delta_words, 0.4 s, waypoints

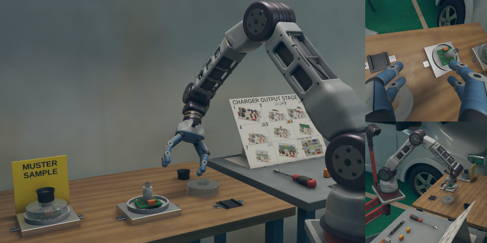R -2 339 1232, -19 79 -59, -95 -30 -10, 93, tips 18 -55 147, 18 54 147, -18 55 146, -18 -54 147. Base. Camera 455, 0 16 99, 100 2 0

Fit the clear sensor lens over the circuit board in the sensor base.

R right 53 down 28 away 66 tipaway 33 ccw 21 tipright 2 open 33t500483500i500519499m500518500r500481499 B500500500
